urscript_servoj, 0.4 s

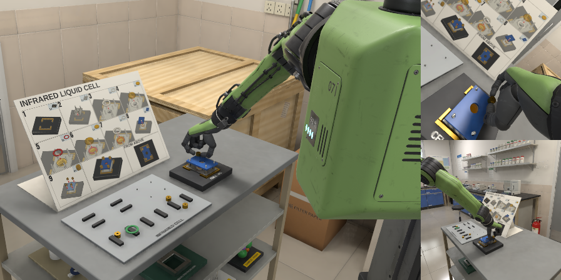R joints -52 73 55 15 100, 199 -719 45, 0 0 -100, 84 -55 0, 7, tips 16 31 106, 21 63 107, 7 43 71, -10 41 62. Torso joints 833. Base. Camera 320 457 658, -12 -90 -42, -99 10 7
servoj([-0.9028, 1.2813, 0.9576, 0.2630, 1.7480])
rq_move(236)
set_thumb([0.016, 0.031, 0.106])
set_index([0.021, 0.063, 0.107])
set_middle([0.007, 0.043, 0.071])
set_ring([-0.010, 0.041, 0.062])
set_torso([0.833])
set_base([0.000, 0.000, 0.0000])

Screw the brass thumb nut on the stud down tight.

servoj([-0.9041, 1.2827, 0.9567, 0.2647, 1.7496])
rq_move(255)
set_thumb([0.009, 0.037, 0.105])
set_index([0.028, 0.056, 0.106])
set_middle([0.007, 0.043, 0.074])
set_ring([-0.010, 0.040, 0.066])
set_base([0.000, 0.000, -0.0001])
